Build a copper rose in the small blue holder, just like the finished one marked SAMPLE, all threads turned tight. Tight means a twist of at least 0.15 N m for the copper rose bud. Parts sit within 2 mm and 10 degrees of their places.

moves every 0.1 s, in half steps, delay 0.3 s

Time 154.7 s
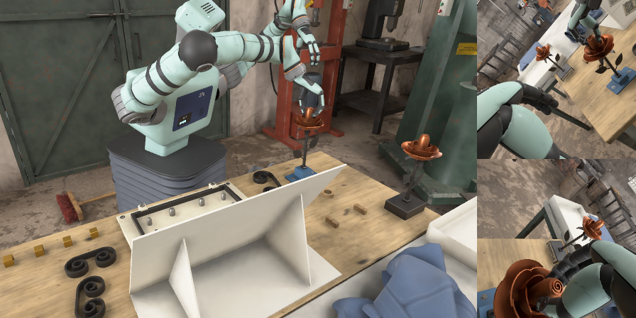C528 R558585488500600501587501451017t513523604i517554605m504552605e479532452 L563560554500600500450500586077t513506604i518416605m503416605e533554634

R496494501498554502500t501505499i500497499m500499500
R496494501498530500500t500499500i500501500m500501500
R496496501500514500500
R496496501t500498500i500502500m500502500
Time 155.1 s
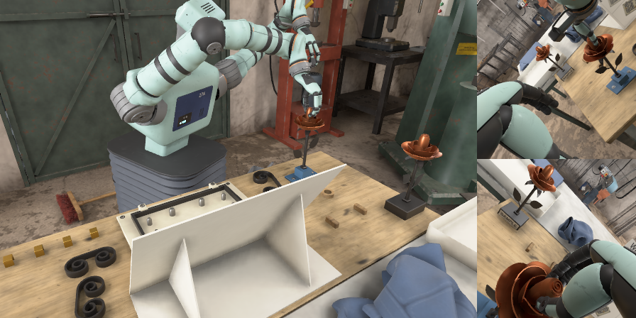C528 R558585488500600501537501407017t513523604i518554605m504552605e483528473 L563560554500600500450500586077t513506604i518416605m503416605e534554634

Rt500498500i500502500m500502500
Rt500497500i500503500m500504500
Rm500503500
Rt500499500
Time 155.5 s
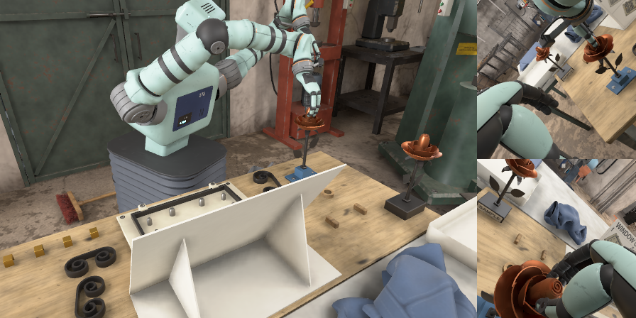C528 R558585488500600500523500403021t512521604i518556605m504554605e485530478 L563560554500600500450500586077t513506604i518416605m503416605e534554634

R496498499
R496500497i500501500m500502500
hold
Rm500502500
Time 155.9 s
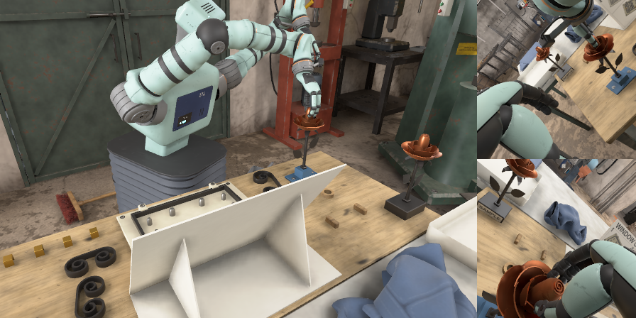C528 R558585488500600500523500403026t512519604i518559605m503557605e485530478 L563560554500600500450500586077t513506604i518416605m503416605e533554634

R496496499
hold
R496496499500498500500
R496496499500494500500
R496496499500484500500
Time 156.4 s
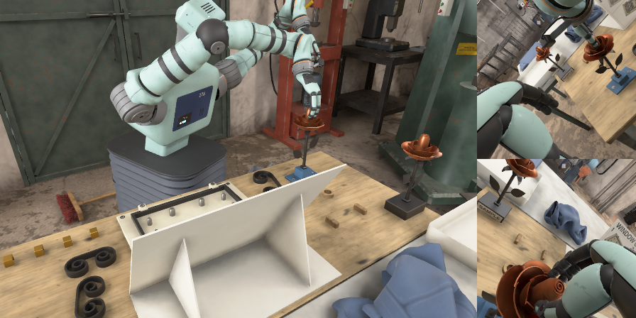C528 R558585488500600500523500403028t512519604i518559606m503559605e485530478 L563560554500600500450500586077t513506604i518416605m503416605e533554634

R496496499500470500500
R496498499500450498500
R496498499500426498500
R496496499500410500500
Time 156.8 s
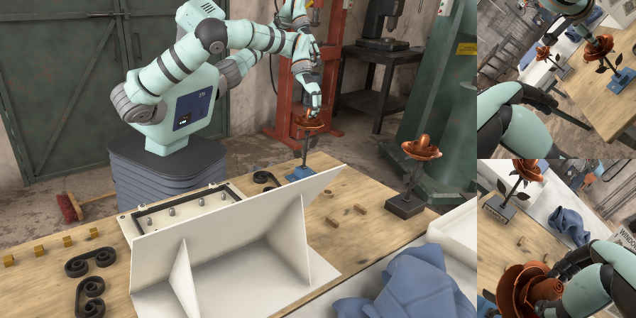C528 R558585488499600500533500405028t512519604i518559606m503559605e484529476 L563560554500600500450500586077t513506604i518416605m503416605e533554634

R496496497500404500500
R496498497502402500500
R496498499502402500500
R498498500502402498500
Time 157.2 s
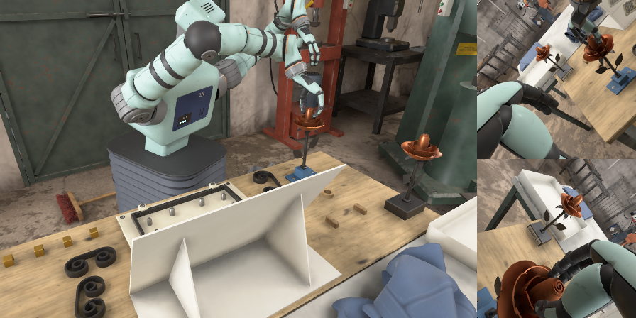C528 R558585488499600499580500440028t512519604i518559606m503559605e480529459 L563560554500600500450500586077t513506604i518416605m503416605e533554634

R498498498502402498500
R498498498502404500500
R498498500502404500500
R498498500502406500500t500504500i500495500m500495500
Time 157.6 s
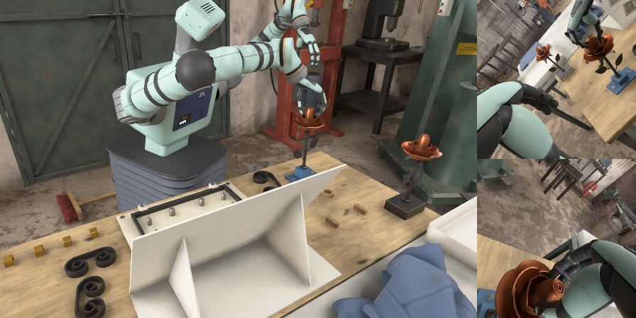C528 R558585488500600499599500511028t512519604i518559606m503559605e478543438 L563560554500600500450500586077t513506604i518416605m503416605e533554634

R496498499502416500500t500505500i500494500
R496498499502434500500i500494500m500495500
R496498501500458500500t500501500i500496500m500495500
R496498501500480500500t500499500i500499500m500495500
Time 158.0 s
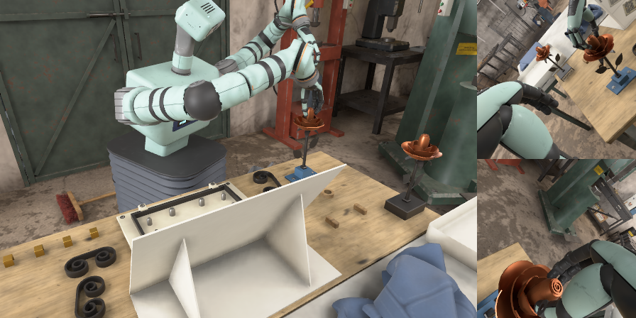C528 R558585488500600499567500574024t512521604i518557606m503557605e482559434 L563560554500600500450500586077t513506604i518416605m503416605e533554634

R496498499500498500500m500495500
R496498499500514500500t501505499i500495499m500499499
R496498499500532500500t501511498i500492498m500499499
R498498498500552500500t501512498
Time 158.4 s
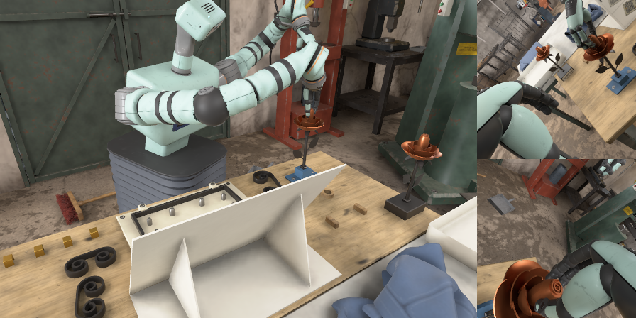C528 R558585488500600500544500590020t512521605i518555606m503552606e486563437 L563560554500600500450500586077t513506604i518416605m503416605e533554634

R496496499500574500500i499493498m500497499
R496496501500590500500t502512497i499491497
R496498501500596500500t503513496i499490497m500496498
R496498501500598500500t503514496i499489497m500496498
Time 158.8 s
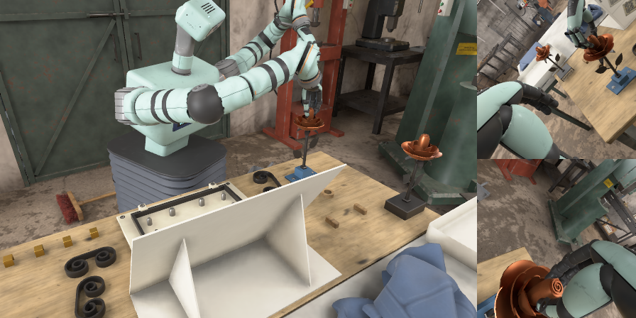C528 R558585488500600500570500571018t512523604i518553606m503552605e483561434 L563560554500600500450500586077t513506604i518416605m503416605e533554634

R498496500500598500500
R498496500498598500500
R498496500498598500500
R498496502498598500500e515442603
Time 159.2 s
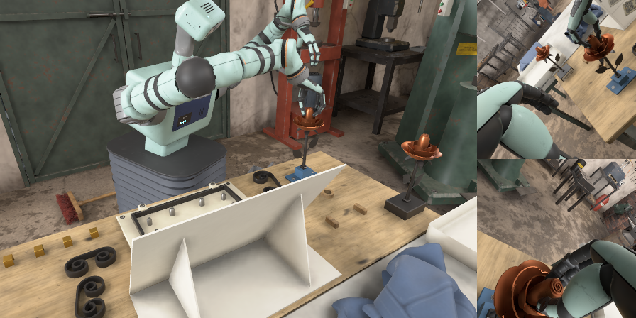C528 R557585488499600500600501506017t512523604i518553606m503552605e478546436 L563560554500600500450500586077t513506604i518416605m503416605e533554634

R496498501498598500500
R496496499498594500500
R498496500498584500500
R498496502498568500500t502509498i500493498m500498499
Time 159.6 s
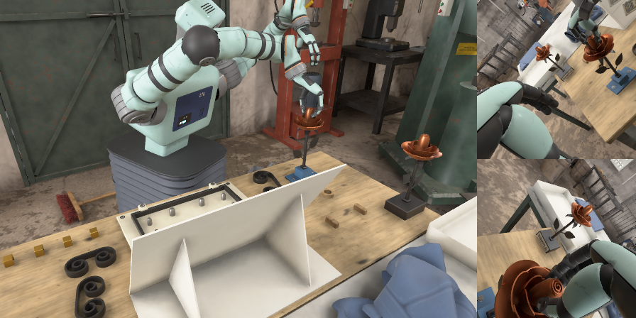C528 R558585488500600501577501436017t512523604i518553606m503552605e480531454 L563560554500600500450500586077t513506604i518416605m503416605e533554634

R496496501498542500500t500501500i500499500m500499500
R496496501498520500500t500499500i500501500m500501500
R496496501500504502500t500499500i500502500m500502500
R496498501500486502500t501498500i500502500m500502500
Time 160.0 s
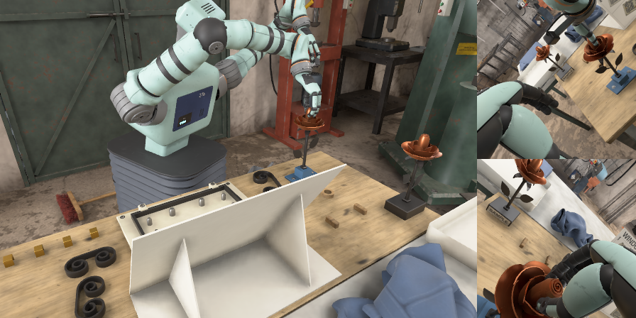C528 R558585488500600500529500404017t512523604i518553606m503552605e484529475 L563560554500600500450500586077t513506604i518416605m503416605e534554634

R496498499500468500500t501498500i500503500m500503500
R496498497500450500500t501496500i499506499m500506500
R496498497500426500500t500498500
R496496499502408498500t501500500i500503499
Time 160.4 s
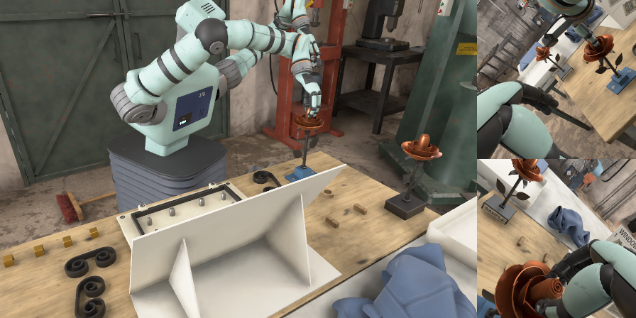C528 R558585488500600500532500405022t512520605i518556606m503554605e484529476 L563560554500600500450500586077t513506604i518416605m503416605e534554634

R496496499502402498500
R496498499500402500500i500499500
R498498500502404500500i500499500m501500500
R498496498502404500500
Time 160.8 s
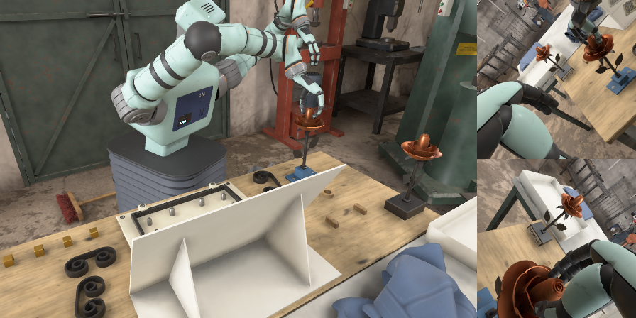C528 R558585488500600500580500440029t512518605i518561605m503559605e480530459 L563560554500600500450500586077t513506604i518416605m503416605e534554634

R496496497502402498500
R496498497502402500500
R498500498502404500500
R498500500502406500500t500505500i500496500m500496500
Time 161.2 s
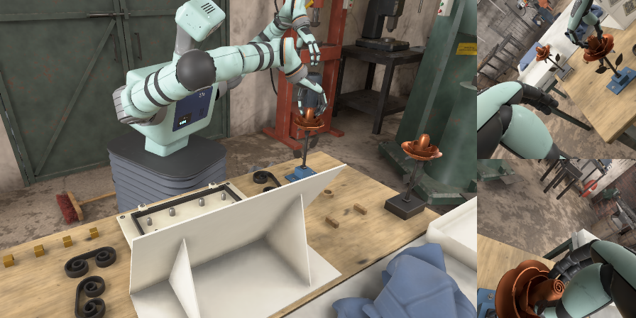C528 R558585488500600499599501511028t513519605i518560605m504560605e478543439 L563560554500600500450500586077t513506604i518416605m503416605e533554634

R498498500502416500500m500495500
R498498500502434500500t500505500i500496500
R496498501502458500500t499500500i500495500m500495500
R496498501500480498500t500499500i500501500m500495500
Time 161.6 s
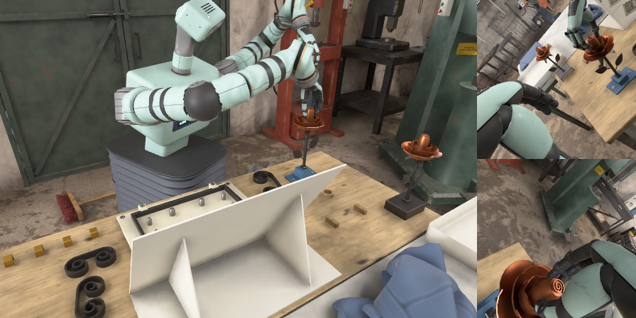C528 R558585488500600499567501574024t513521605i518558605m504558605e482559434 L563560553500600500450500586077t513506604i518416605m503416605e533554634

R496498499500498500500t500503499i500499500m499500500
R496498499500514500500t501510498i500497499m500501500
R496496499498532500500t501511497i500495498m500500499
R496496499498552500500t501508498i500496499e477472481
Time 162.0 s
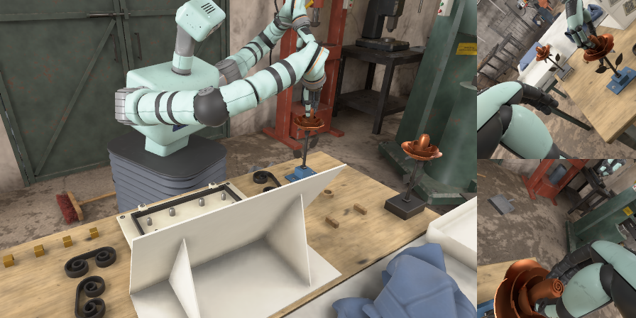C528 R558585488500600500544499590021t513521605i518556605m504553606e486564437 L563560554500600500450500586077t513506604i518416605m503416605e533554634

R496496501500574500500t501508498i499495498m500497498
R496496501500592500500t501509498i499494499
R496496501500596500500t502510497i499493498m500496498
R498496502500596498500t502512497i500492498m500496499
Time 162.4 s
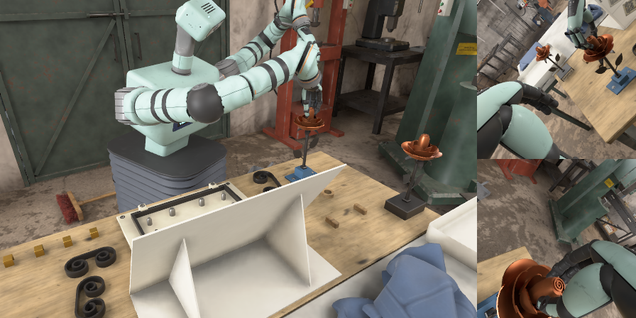C528 R558585488500600499570501571019t512524604i518556605m504555605e483560434 L563560553500600500450500586077t513506604i518416605m503416605e533554634

R498496500500598498500t502513497i500491498
R498496500500598500500
R498496500500598500500
R498496500498598500500
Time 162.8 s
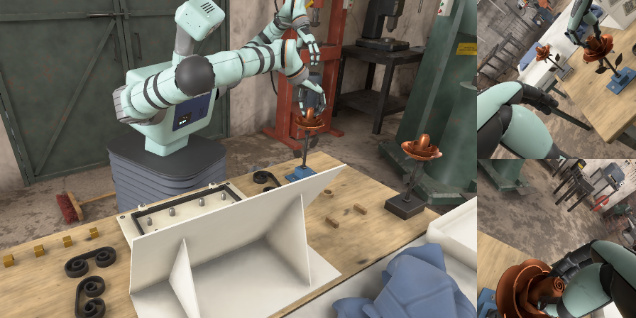C528 R558585488500600500600500506018t512525604i518555605m503554605e478545436 L563560554500600500450500586077t513506604i518416605m503416605e533554634

R496496499498598502500
R496496499498594502500
R498496502498584500500
R498496502498566500500t502508498i499495499m500498499
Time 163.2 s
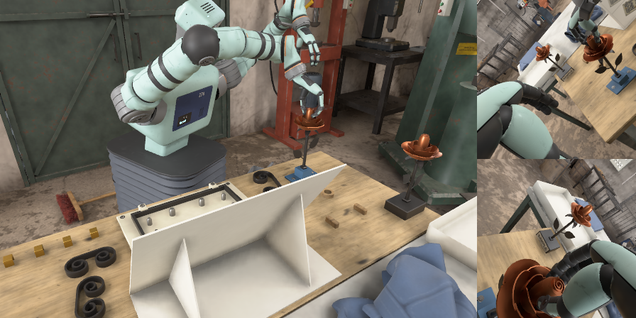C528 R558585488500600501577501436017t512525605i518555605m503554605e480531454 L563560554500600500450500586077t513506604i518416605m503416605e533554634

R496496501498542500500t500501500i500499500m500499500
R496496501498522500500t500499500i500501500m500501500
Rt500498500i500501500m500502500
Rt500498500i500502500m500502500
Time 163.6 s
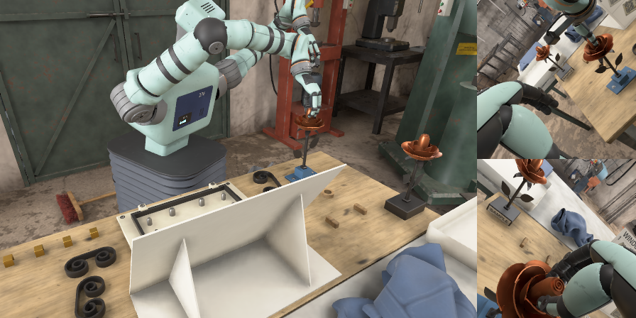C528 R558585488500600500529500404018t512525605i518556606m503554605e484529474 L563560554500600500450500586077t513506604i518416605m503416605e533554634

Rt500498500i500503500m500503500
Rt500497500i500504500m500503500
Rt501497500i500502500
R496496499500496500500m500502500
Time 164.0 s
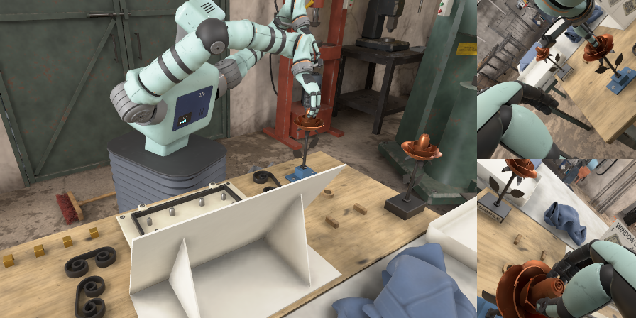C528 R558585488500600500523500403022t512522605i518557606m503556605e485530478 L563560554500600500450500586077t513506604i518416605m503416605e533554634

R496496497500488500500
R496498497500472500500
R496498499500454500500
R496498499502430500500
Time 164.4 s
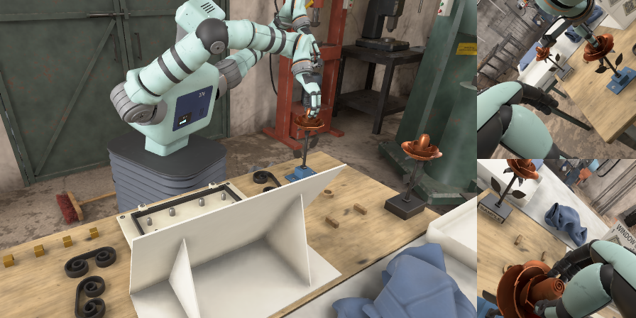C528 R558585488500600500526500403028t512519605i518560606m503559605e485529478 L563560554500600500450500586077t513506604i518416605m503416605e533554634

R496498499502410500500e478510404
R496496497500404500500
R496496499500402498500
R498496500502402498500
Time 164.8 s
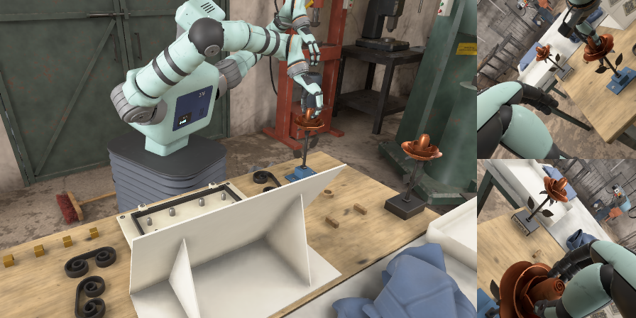C528 R558585488499600500565500424028t512519605i518560606m503560605e482528466 L563560554500600500450500586077t513506604i518416605m503416605e533554634

R498496498502402500500
R496498497502404500500
R496498497502404500500
R498498498502402500500
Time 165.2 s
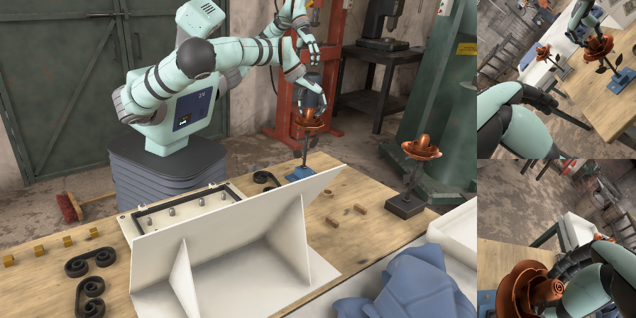C528 R558585488500600499599500489028t512519605i518560606m503560605e478537444 L563560554500600500450500586077t513506604i518416605m503416605e534554634

R498500500502404500500t500505500i500495500m500496500
R498500500502414500500t500507500i500494500m500495500
R498498502502428500500i500493500m500495500
R496498501502452498500t500501500i500493500m500495500
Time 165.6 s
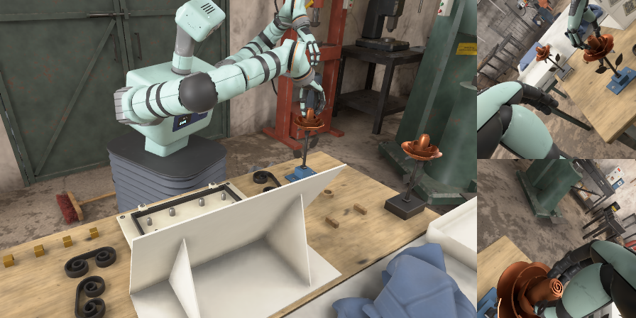C528 R558585488500600499581501559028t512519605i518560606m503560605e479554433 L563560554500600500450500586077t513506604i518416605m503416605e533554634

R496498499500476498500i499498499m500495500
R496498499500496500500t500503499i499496499m500499500
R496498499500512502500t500510497i499494498
R496498499500528502500t501516496i500491498m501499499
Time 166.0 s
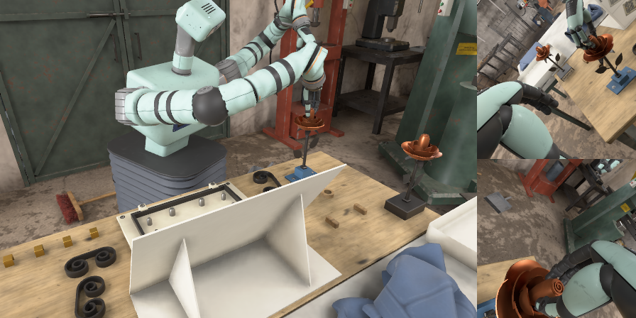C528 R558585488501600500545499589020t513522605i518554606m503554606e486563437 L563560554500600500450500586077t513506604i518416605m503416605e533554634

R498498500500546500500t501517495i500489497m501496498
R496498499498570500500
R496496499500590500500m500495498e467438490
R496496501500596500500
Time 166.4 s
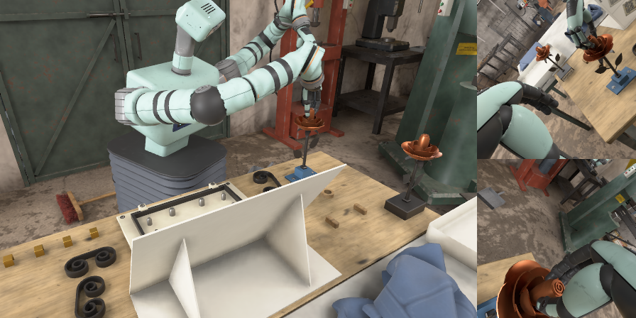C528 R558585488500600500557500582017t512524604i518553606m503554606e485562436 L563560554500600500450500586077t513506604i518416605m503416605e533554634

R496496501500596500500t503515496
R498498500500598498500
R498498500500598500500
R496496499498598500500
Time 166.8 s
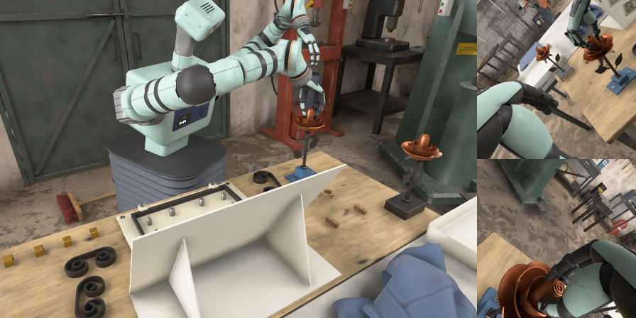C528 R557585488499600500596501528017t511524604i519553606m503554605e478549434 L563560554500600500450500586077t513506604i518416605m503416605e533554634

R498496500498598500500
R498498500498598502500
R496498499498596502500
R496496501498586500500
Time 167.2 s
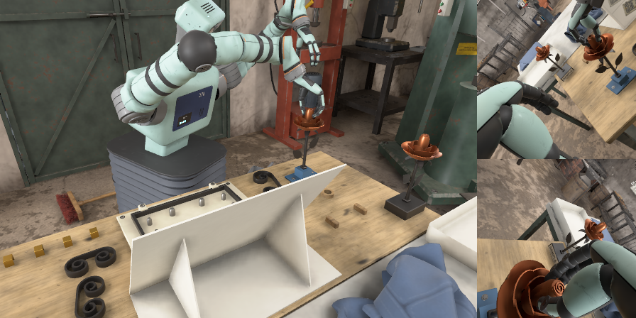C528 R558585488500600501589501454017t512524605i519553606m503554605e478534448 L563560554500600500450500586077t513506604i518416605m503416605e533554634

R496496501498570500500t503511498i499493498m500496499
R496496501498546500500t501503499i500498499m500499499
R496496501500524500500t500499500i500501500m500501500
R496498501500506502500t500499500i500501500m500501500e512516502
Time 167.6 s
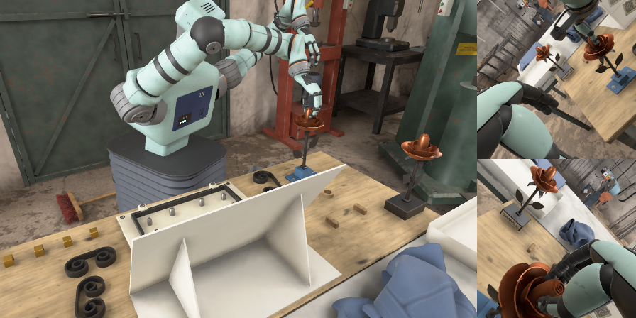C528 R558585488500600501540500408017t512524605i519552606m503554605e482528470 L563560554500600500450500586077t513506604i518416605m503416605e534554634

R496498499498490502500t500498500i500502500m500502500e507512485
R496498499500472500500t500498500i500503500m500503500
R496498501500454500500t500495500i500507500m500505500
R496496499500430500500t501497500i499506500m500503500
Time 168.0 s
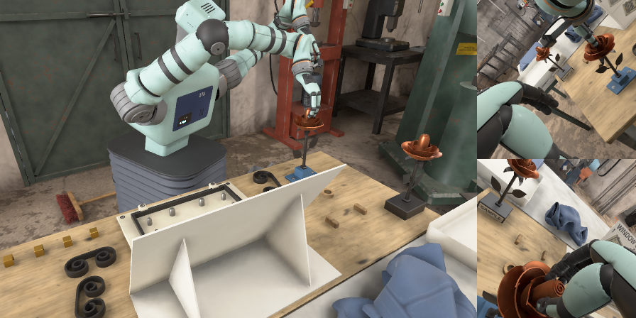C528 R558585488500600500526500403020t512522605i519554606m503556606e485530477 L563560554500600500450500586077t513506604i518416605m503416605e534554634

R496496499502410500500i499503500
R496498497502404498500
R496498497502402498500
R498496500502402500500
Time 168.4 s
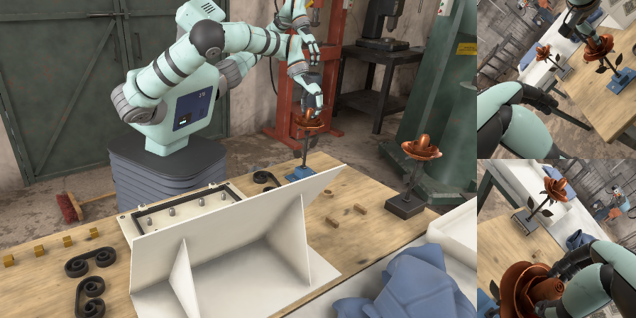C528 R558585488499600499565500424029t512519605i518560606m503560605e482529465 L563560554500600500450500586077t513506604i518416605m503416605e534554634

R498496498500404500500
R496498497502402498500
R496498497502402500500
R498498498502402500500
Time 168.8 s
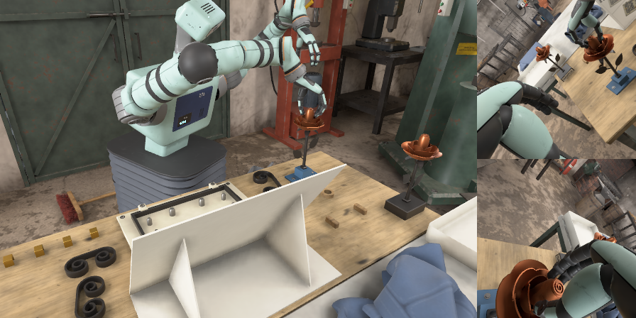C528 R558585488499600499599501488029t512519605i518560606m503560605e479539443 L563560553500600500450500586077t513506604i518416605m503416605e533554634

R498500500502404500500t500505500i500495500m500496500
R498500500502416500500t500507500i500493500m500495500
R498498500502430498500i500493500m500495500
R496498501502452498500t500503500i500492500m500494500
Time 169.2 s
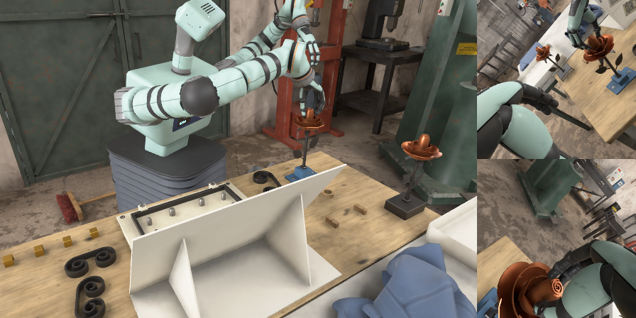C528 R558585488500600499580501560029t512519605i518560606m503560605e480556433 L563560553500600500450500586077t513506604i518416605m503416605e533554634

R496498499500476500500t500500499i500498499m500494500
R496498499500496500500t500504499i500495499m500499500
R496498499500510500500t500511498i499494498m500500499
R496498499500528502500t501516496i499491497m500499498
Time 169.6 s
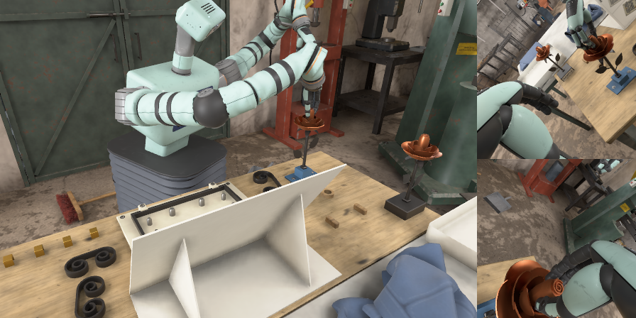C528 R558585488500600501545499589019t513522605i518554607m503554606e486564437 L563560554500600500450500586077t513506604i518416605m503416605e533554634

R498498500500548502500m501497498
R498496500498570500500t502514496i499490497m501495498
R496496499498588500500t502515496i499489497
R496496499500596498500m500494498
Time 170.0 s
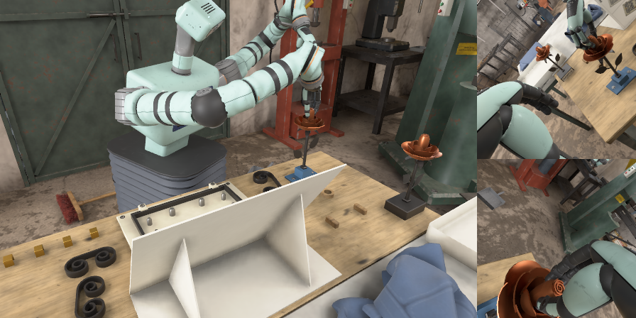C528 R558585488499600500558500582017t512524605i518553606m503554605e485564436 L563560554500600500450500586077t513506604i518416605m503416605e533554634

R496496499500598498500t502516495
R496496501500598500500t503516495
R498498502500598500500
R498498500500598500500e510430583
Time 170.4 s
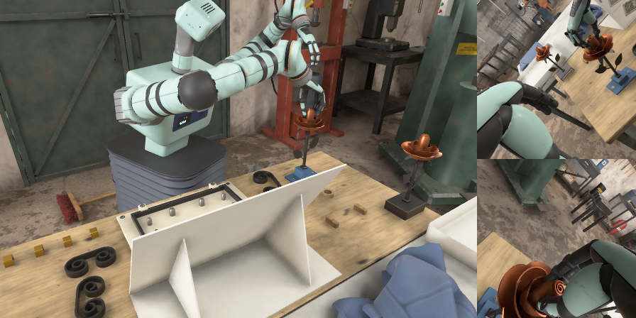C528 R558585488500600500596500528017t512524605i518552606m504554605e479552433 L563560554500600500450500586077t513506604i518416605m503416605e533554634

R496496499500598500500
R496496499498598500500
R498498500498594502500
R498496502498584502500
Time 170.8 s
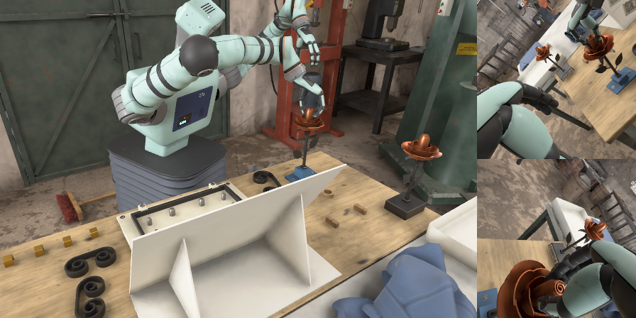C528 R558585488500600501589501454017t512524605i518552606m503554605e479536447 L563560554500600500450500586077t513506604i518416605m503416605e533554634

R496496501498572500500t502511497i500492498m500496499
R496496501500548500500t500503499i500498499m500499499
R495496503500524500500t500499500i500501500m500501500
R496496501500510500500t500499500m500501500
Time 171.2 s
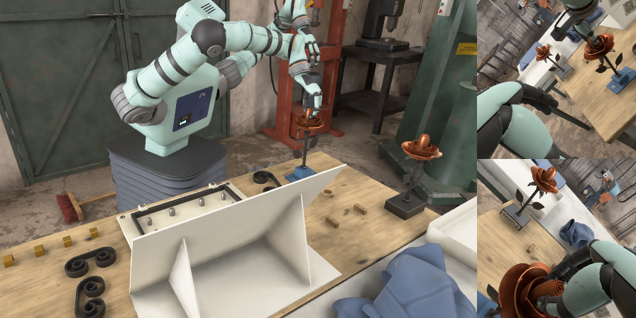C528 R558585488500600500540500408017t512524605i518553606m503554605e483529469 L563560554500600500450500586077t513506604i518416605m503416605e534554634

Rt500498500i500502500m500502500
Rt500498500i500503500m500502500
Rt501495500i499508500m500506500
Rt501497500i500506499m500504500
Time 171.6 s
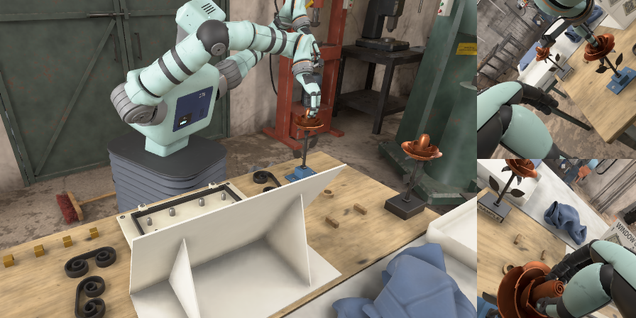C528 R558585488500600500523500403020t512522605i518554606m503556605e485530477 L563560554500600500450500586077t513506604i518416605m503416605e534554634

R496498499500494500500i500503499m500502500
R496498499500486500500
R496498499500472500500
R496498499500454500500
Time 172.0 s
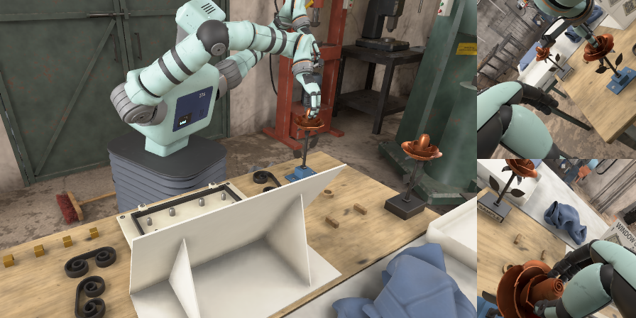C528 R558585488500600500524500403029t512519605i518560606m503560605e485530477 L563560554500600500450500586077t513506604i518416605m503416605e534554634

R496496499500430500500i500499500
R496496499500412500500
R496496497500404498500
R496498497502402498500
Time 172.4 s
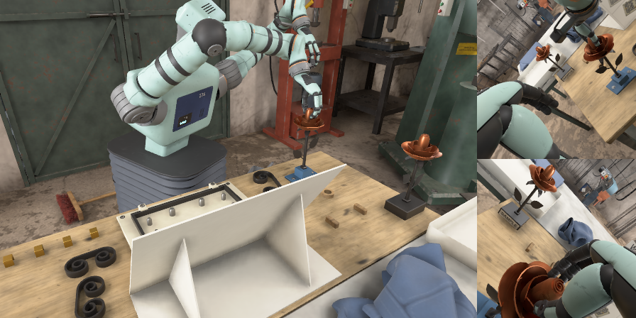C528 R558585488499600500551500414029t513519605i518560605m503560605e483529470 L563560554500600500450500586077t513506604i518416605m503416605e534554634

R496498499502402500500t500501500
R498498500502404500500
R498498498502404500500
R498498498502402500500
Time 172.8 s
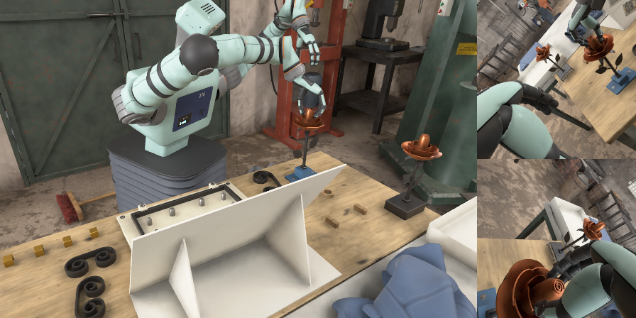C528 R557585488500600499596500471029t513518605i518559605m503560605e479535448 L563560553500600500450500586077t513506604i518416605m503416605e534554634

R498498498502402500500
R496498499502404500500t500504500i500497500m500496500
R496498499502414498500t500506500i500495500m500495500
R498498500502430498500m500494500
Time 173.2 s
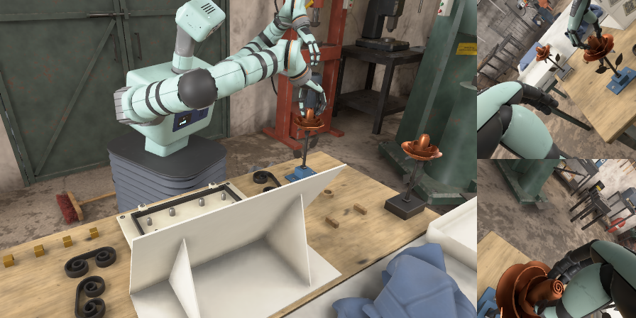C528 R558585488500600499590501543028t513519605i518559605m503560605e479552434 L563560554500600500450500586077t513506604i518416605m503416605e533554634

R498498502502454500500t500505500i500495500m500494500
R496498501500476500500t500500499i500500499m500494500
R496498499500494500500t500505498i500498499m501499499
R496498499500510500500t500511497i500495499m501498499
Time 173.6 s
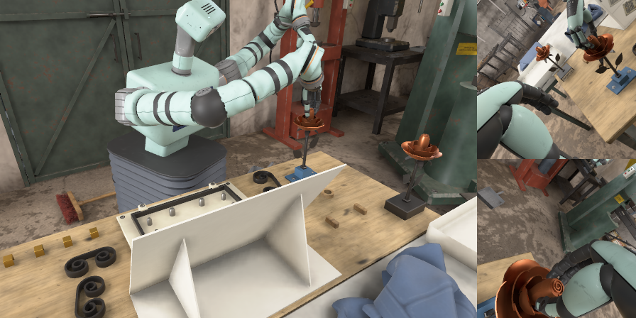C528 R558585488500600500550500587020t513523605i518556606m503555606e485563436 L563560554500600500450500586077t513506604i518416605m503416605e533554634

R496498499500528500500t500515496i499493498m501498498
R496498499500548500500t500511498i499494499
R496496499500570500500t501511497m500496498e471458480
R498496500500588500500i500493498m500495498
